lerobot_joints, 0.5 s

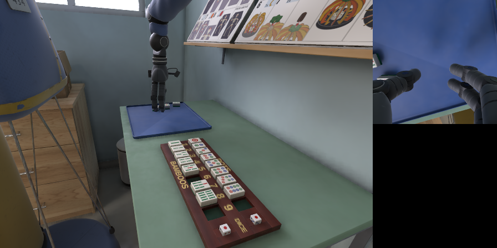R joints 99 2 -107 116 -71 1 -49, 516 163 875, 0 0 -100, -32 -95 0, 51, tips 0 -37 177, 15 36 178, -15 36 178. Torso joints 689. Camera 406 -655 1141, 25 88 -40, 96 -26 3
{"j1.pos": 99.4, "j2.pos": 2.4, "j3.pos": -107.4, "j4.pos": 116.4, "j5.pos": -70.8, "j6.pos": 0.9, "j7.pos": -48.8, "grip.pos": 33, "thumb_x.pos": 0.0, "thumb_y.pos": -37.3, "thumb_z.pos": 176.9, "index_x.pos": 15.2, "index_y.pos": 36.1, "index_z.pos": 178.3, "middle_x.pos": -15.2, "middle_y.pos": 35.6, "middle_z.pos": 178.3, "t1.pos": 688.9}

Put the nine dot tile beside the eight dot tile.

{"j1.pos": 101.1, "j2.pos": -9.7, "j3.pos": -109.4, "j4.pos": 105.7, "j5.pos": -66.9, "j6.pos": 4.5, "j7.pos": -50.8, "grip.pos": 33, "thumb_x.pos": 0.0, "thumb_y.pos": -37.1, "thumb_z.pos": 176.8, "index_x.pos": 15.2, "index_y.pos": 36.6, "index_z.pos": 178.2, "middle_x.pos": -15.2, "middle_y.pos": 35.8, "middle_z.pos": 178.3, "t1.pos": 689.4}
